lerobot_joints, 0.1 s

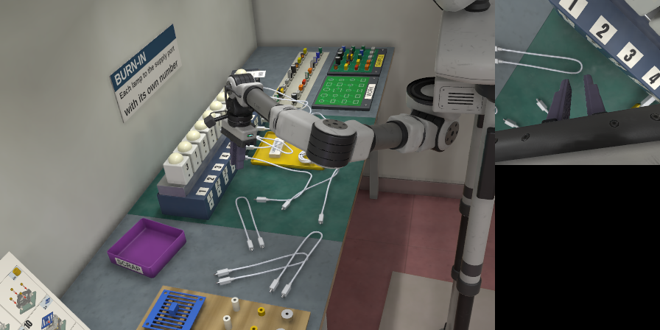R joints -62 108 85 105 84 91 84, 746 101 127, 13 17 -98, 80 -60 0, 20. Torso joints 562. Base. Camera 209 1192 926, 35 -75 -56, -93 -34 -13
{"j1.pos": -61.9, "j2.pos": 107.8, "j3.pos": 85.4, "j4.pos": 104.6, "j5.pos": 84.3, "j6.pos": 91.2, "j7.pos": 83.8, "grip.pos": 18, "t1.pos": 561.7, "forward.pos": 0.0, "left.pos": 0.0, "turn_left.pos": 0.0}

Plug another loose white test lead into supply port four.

{"j1.pos": -67.2, "j2.pos": 108.2, "j3.pos": 87.6, "j4.pos": 106.5, "j5.pos": 84.9, "j6.pos": 92.0, "j7.pos": 70.9, "grip.pos": 18, "t1.pos": 561.4, "forward.pos": 0.1, "left.pos": 0.0, "turn_left.pos": 0.0}
